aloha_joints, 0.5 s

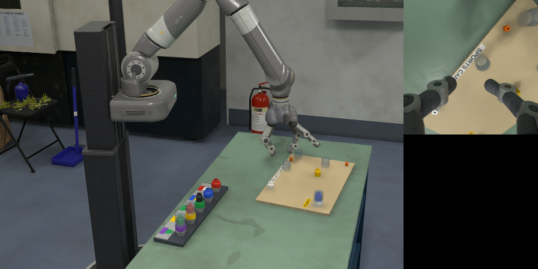R joints -1 37 -9 110 3 37 -45, 582 -55 924, 4 1 -100, 94 33 4, 42, tips 0 -34 176, 30 125 157, 0 31 178, -30 124 157. Torso joints 836. Base. Camera 561 -1900 1718, -14 92 -37, 99 13 -3
[-0.011, 0.651, -0.154, 1.912, 0.046, 0.642, -0.792, 0.28, 0.000, -0.034, 0.176, 0.030, 0.125, 0.157, 0.000, 0.031, 0.178, -0.030, 0.124, 0.157, 0.836, 0.000, 0.000, 0.000]

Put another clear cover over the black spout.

[-0.044, 0.704, -0.139, 1.857, 0.053, 0.632, -0.758, 0.28, 0.000, -0.034, 0.176, 0.030, 0.124, 0.157, 0.000, 0.031, 0.178, -0.030, 0.124, 0.157, 0.836, 0.000, 0.000, 0.000]
